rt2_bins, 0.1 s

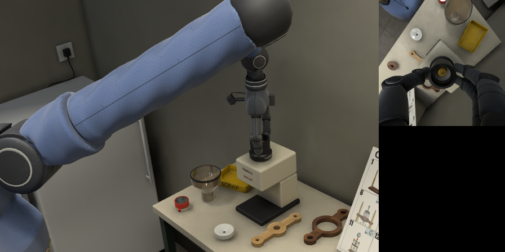R 555 -689 243, 0 1 -100, 100 -6 0, 50, tips 0 -37 176, 15 35 178, -15 35 178. Camera -823 -811 1008, 87 21 -45, 17 -98 -12

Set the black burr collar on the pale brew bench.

0 128 128 128 128 128 163 197 128 128 128 128 128 128 128 128 128
